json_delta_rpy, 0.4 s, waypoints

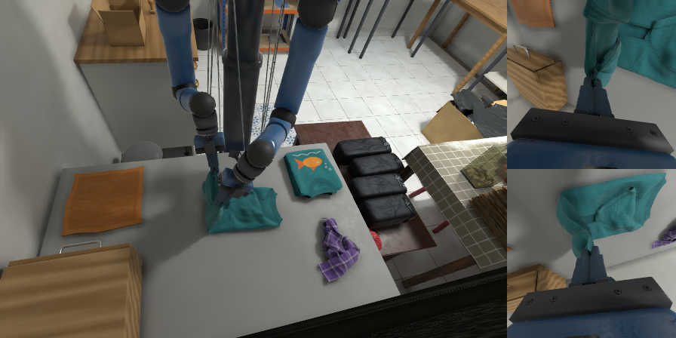R 411 -60 186, 43 20 -88, -17 98 13, 5. L 534 -30 184, 24 -48 -85, -7 86 -51, 5. Base. Camera 919 18 900, -59 6 -81, -3 99 10

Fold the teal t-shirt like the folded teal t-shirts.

{"right": {"position": {"x": -5.4, "y": 50.5, "z": -24.5}, "rotation": {"roll": 4.7, "pitch": 2.6, "yaw": 0.9}, "grip": 0.07}, "left": {"position": {"x": -5.3, "y": 49.6, "z": -23.4}, "rotation": {"roll": 0.1, "pitch": 2.6, "yaw": -0.8}, "grip": 0.00}, "base": {"forward": 0.0, "left": 0.1, "turn_left": 0.0}}
